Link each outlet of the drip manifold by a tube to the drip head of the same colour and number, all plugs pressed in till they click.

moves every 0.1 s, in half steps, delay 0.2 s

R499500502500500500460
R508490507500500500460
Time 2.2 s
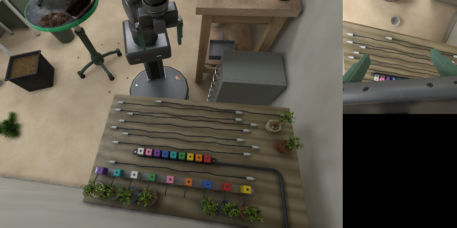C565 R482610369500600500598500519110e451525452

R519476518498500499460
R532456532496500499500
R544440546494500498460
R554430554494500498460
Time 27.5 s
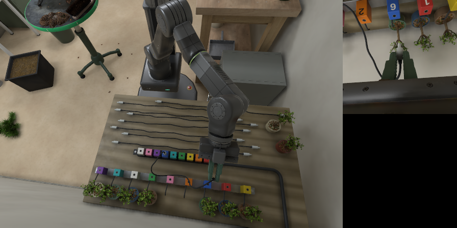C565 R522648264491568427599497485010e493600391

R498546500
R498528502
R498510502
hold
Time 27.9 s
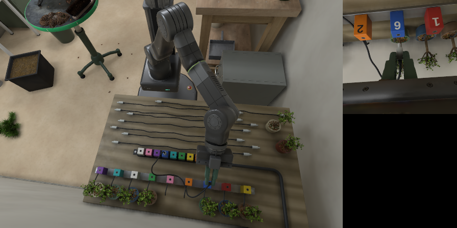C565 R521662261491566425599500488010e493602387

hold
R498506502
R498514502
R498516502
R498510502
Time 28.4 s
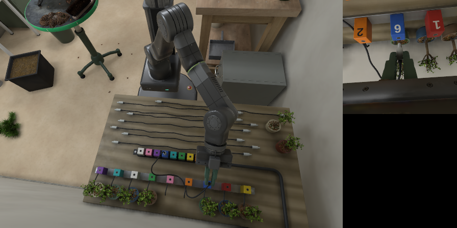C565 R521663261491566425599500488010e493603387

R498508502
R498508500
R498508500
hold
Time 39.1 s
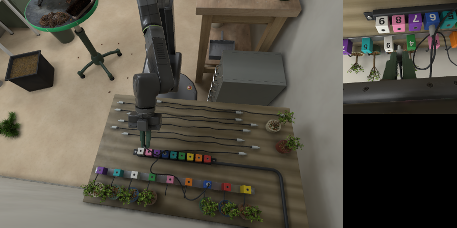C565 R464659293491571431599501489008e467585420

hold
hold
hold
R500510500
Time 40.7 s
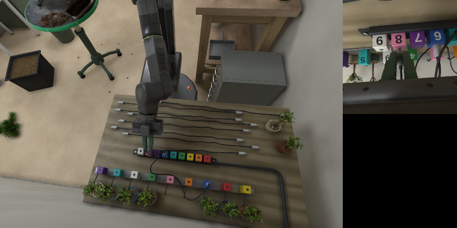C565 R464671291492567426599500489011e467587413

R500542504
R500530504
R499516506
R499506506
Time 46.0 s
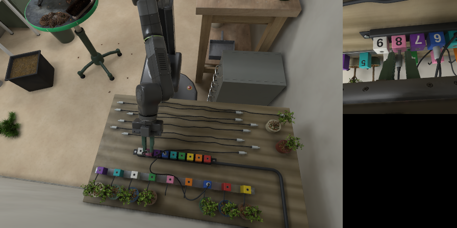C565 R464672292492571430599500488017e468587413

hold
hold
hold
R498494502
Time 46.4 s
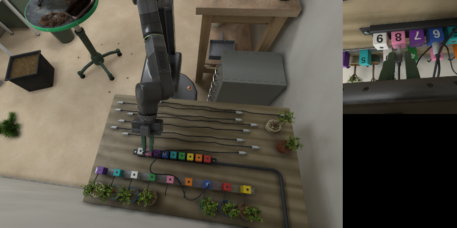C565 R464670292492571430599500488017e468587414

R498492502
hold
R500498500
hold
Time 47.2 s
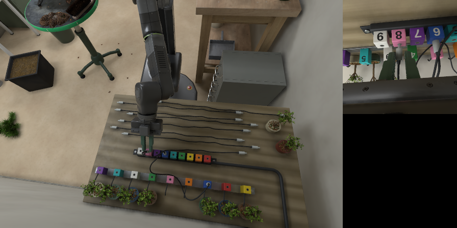C565 R463669291492571430599500488017e468587415

hold
hold
hold
hold
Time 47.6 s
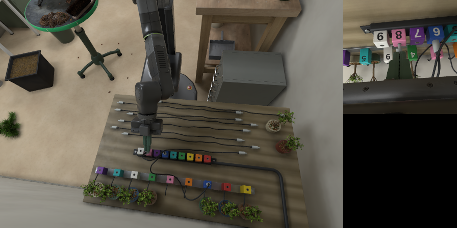C565 R464669292492571430599500488000e468587415

hold
hold
hold
hold
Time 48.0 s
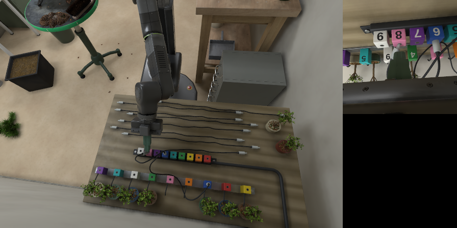C565 R464669292492571430599500488000e468587415

hold
hold
hold
hold
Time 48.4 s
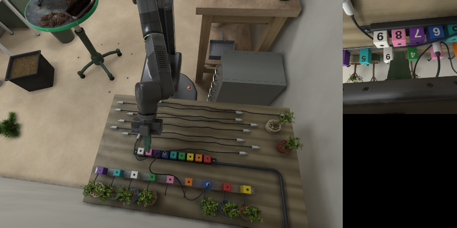C565 R464669292492571430599500488000e468587415

hold
hold
hold
hold
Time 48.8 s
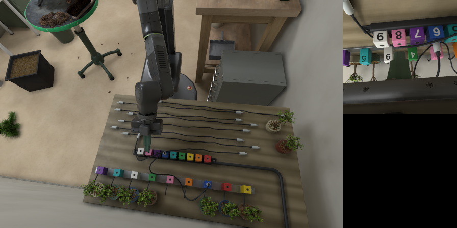C565 R464669292492571430599500488000e468587415

hold
hold
hold
hold
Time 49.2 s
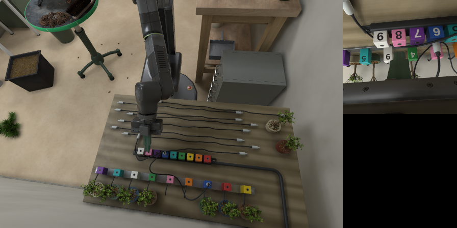C565 R464669292492571430599500488000e468587415

hold
hold
hold
hold
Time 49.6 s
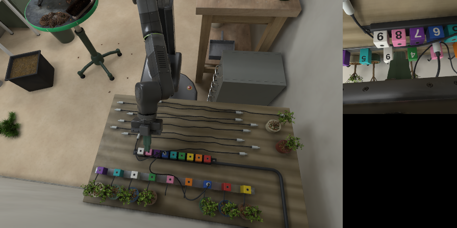C565 R464669292492571430599500488000e468587415

hold
hold
hold
hold
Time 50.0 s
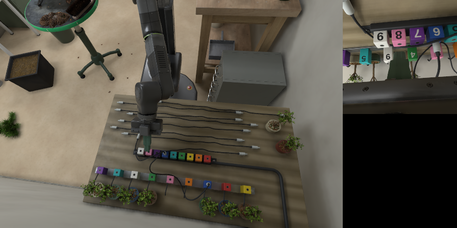C565 R464669292492571430599500488000e468587415

hold
R499484508512502499520
R499468516526502496500
R496460522541502493500
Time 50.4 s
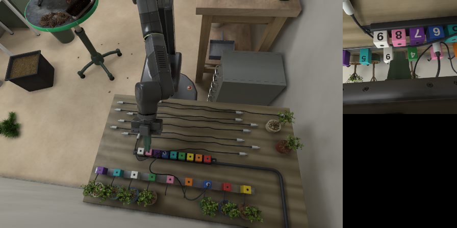C565 R464669292492571430599500488000e468587415

R492462525549504492500
R484474523549504492500
R476486520543504494500
R471498516539504493500
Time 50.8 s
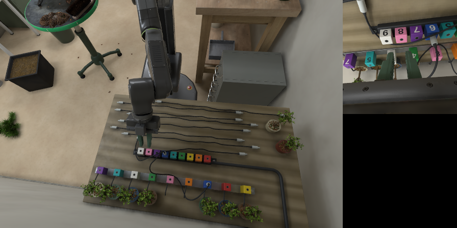C565 R463661296494587452599499486020e467587413

R471500516537504493500
R469502513537502495500
R469502513535502495500
R471502514535504495500
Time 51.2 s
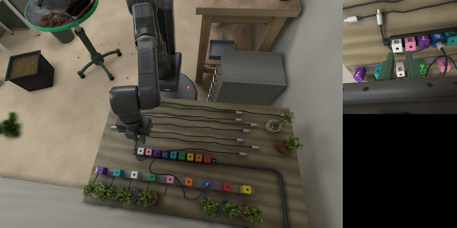C565 R457660299498598480599498483020e466590402

R471502516535504495500
R475502514530502497500
R481500510522502498500
R492498505512502499500
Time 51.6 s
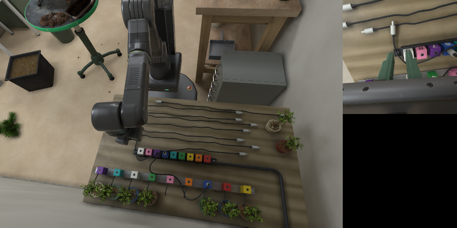C565 R451661302502600506598499481020e464596390

R496500504
hold
hold
R503516514488504503500
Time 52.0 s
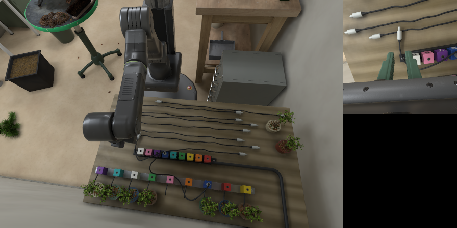C565 R448661303504599517598500480020e463599384

R506536527478508504500
R507558533476508504500
R504578522482506504500
R503578512490504503500
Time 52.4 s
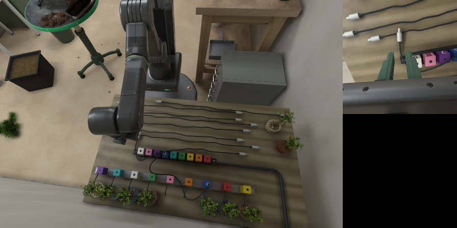C565 R449665306502600509597500477020e463595391

R502564504
R500544502
R500528502
R500512502
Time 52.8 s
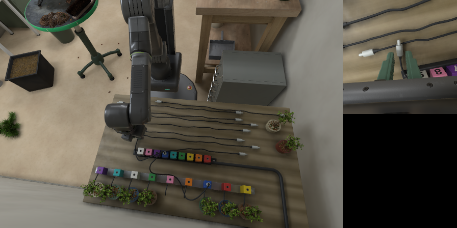C565 R449681308500600500596500473020e464593395

hold
hold
R500498502500500500480
hold
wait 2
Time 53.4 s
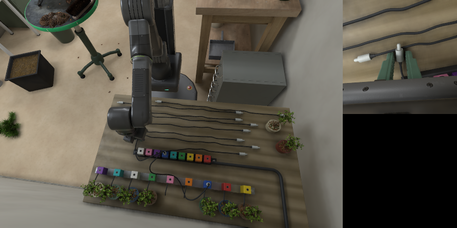C565 R449685308500600500596500474020e464594394

hold
hold
R500496502500498500500
R498484500500490500500
R492474497500480500500
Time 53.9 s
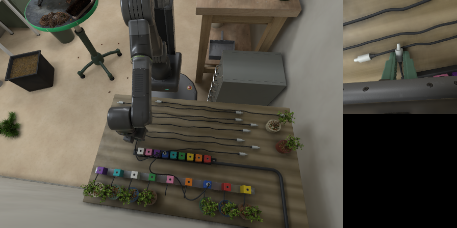C565 R449685308500600500596500474011e464594394

R484478495498462500500
R481492492500446500500
R479498490500440500500
R477498490500440502500
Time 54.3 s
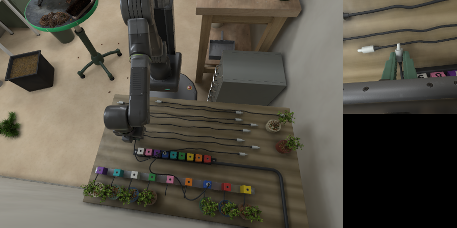C565 R448681308500600500599500490011e463594395

R477498492498440502500
R479500490500438500500
R479500490500438500500
R477500492500440500500
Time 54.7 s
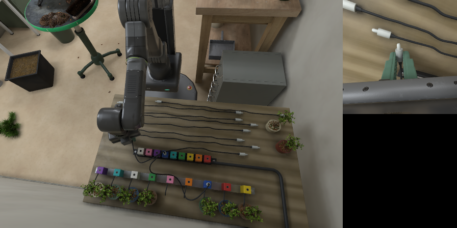C565 R443681305500600500594500535011e461595392

R476498494498440500500
R477500492500438500500
R477502492500438502500
R479502492500440502500
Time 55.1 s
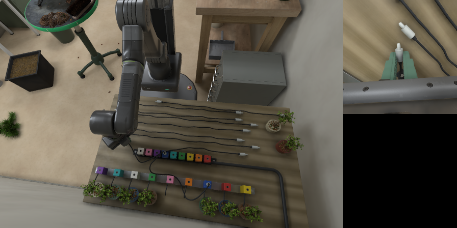C565 R438681303500600500569500573011e459596390

R480500494498444500500
R480504494500450500500
R486512497500468500500
R496518500500486500500
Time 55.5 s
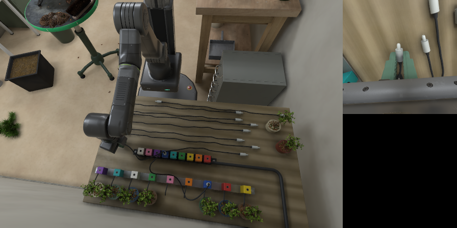C565 R433682301500600500535500594011e458598387

R500512502
hold
hold
hold
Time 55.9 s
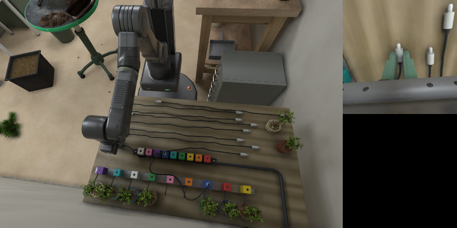C565 R431685300500600500515500599011e457599385

R498498502500500500510
R496498502500498500509
R500498502
R504498502
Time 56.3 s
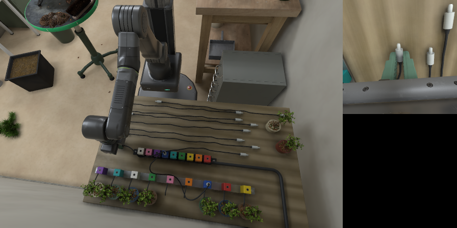C565 R431685301500600500515500599011e457599385

R504496502
R502490500
R502472500
R504456502500500504500
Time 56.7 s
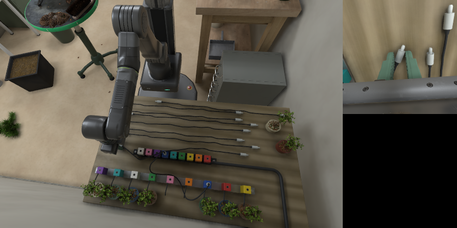C565 R431684301500600500514500599020e457599386

R514442501502500520500
R526438498505502537500
R534446497506500547500
R536456497508500551500
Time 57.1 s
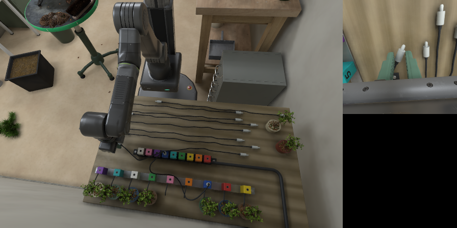C565 R432678301497600500515500599020e459597388

R537464495508500551500
R533470495506500545500
R522478498503500532500
R512486501502500520500
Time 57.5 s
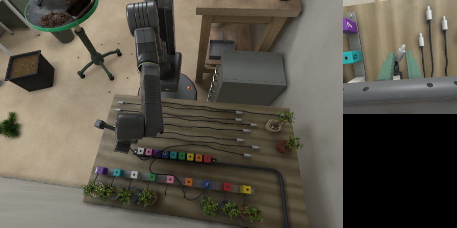C565 R440666299459591506515500599020e469598386

R504492502501500510500
hold
hold
hold
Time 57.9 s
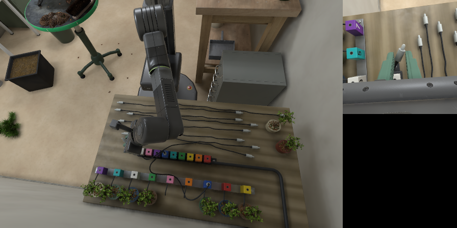C565 R444662299444582508515501599020e473600384

hold
hold
R498500502
hold
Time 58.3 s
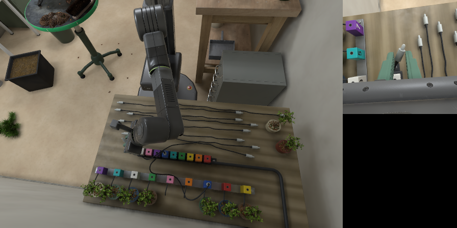C565 R444662299443582508515501599020e473600384

hold
hold
R494508503501496490500
R486520503500492478500
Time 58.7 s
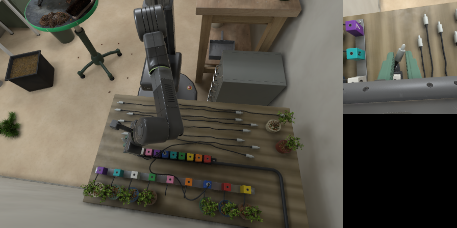C565 R443663299444582508515501599020e473600384

R478528502499488468500
R476532504499486462500
R476534504499486460500
R476536502499484460500
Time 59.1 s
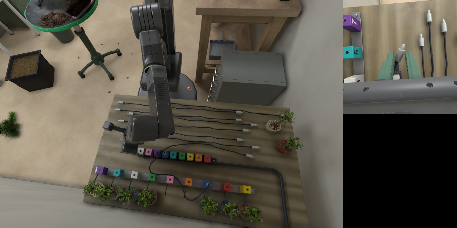C565 R441667299455589505509499600020e470598386

R476536502499484462500
R476534504499486462500
R478536504499490470500
R482536502500492480500
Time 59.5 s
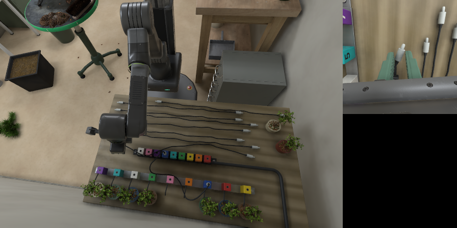C565 R435675299483599501497498600020e462598387

R488532501499496490500
R492524501
R498512502
hold
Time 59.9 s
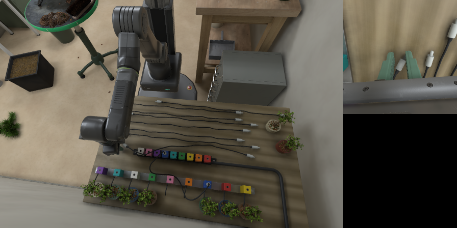C565 R431683299500600500491500600020e457599385

R500506500
hold
R500498502500500500500
hold
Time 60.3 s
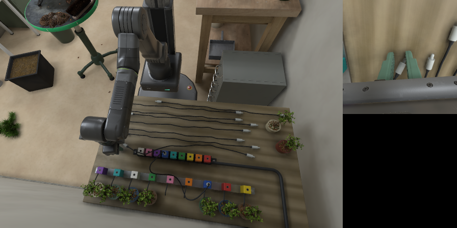C565 R431684299500600500491500600020e456599384

R500500500
hold
hold
R500498502
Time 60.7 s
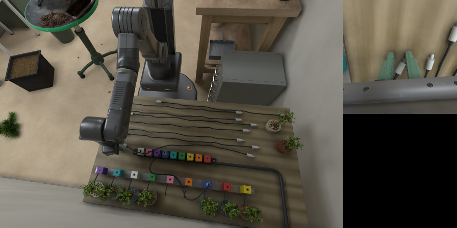C565 R431684299501600500491500600020e456599384

hold
hold
hold
R502498502500500500520
